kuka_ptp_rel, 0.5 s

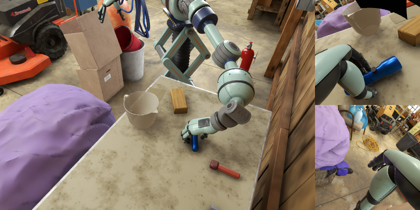R joints 103 13 -83 115 -112 101 -82, 451 50 225, 0 0 -100, 100 0 0, 96, tips 15 -12 123, 21 106 124, 4 106 125, -13 107 122. L joints -22 72 45 37 101 -93 -81, 242 777 21, -6 -15 -99, -93 37 0, 40, tips 15 -19 124, 21 -74 125, 4 -74 126, -13 -75 122. Torso joints 386. Camera 524 1226 669, -20 -70 -69, -96 27 0

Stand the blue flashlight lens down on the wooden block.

L: PTP_REL {A1 0.09, A2 0.03, A3 -0.11, A4 -0.07, A5 0.02, A6 0.01, A7 -0.03}
L: GRIP(8.0)
L: SET_thumb({thumb_x 0.1, thumb_y -5.4, thumb_z 0.1})
L: SET_index({index_x 0.0, index_y 7.2, index_z -0.7})
L: SET_middle({middle_x 0.0, middle_y 5.4, middle_z -0.8})
L: SET_ring({ring_x 0.0, ring_y 11.5, ring_z 0.1})
